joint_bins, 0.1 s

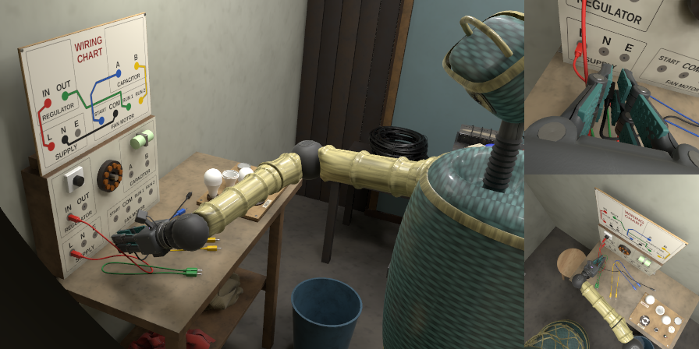R joints 78 17 90 102 14 82 86, 846 155 97, 90 6 -44, 8 -100 2, 11. Torso joints 570. Camera 15 937 907, 43 -77 -48, -86 -51 5

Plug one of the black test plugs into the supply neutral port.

128 126 128 121 128 121 127 1 128
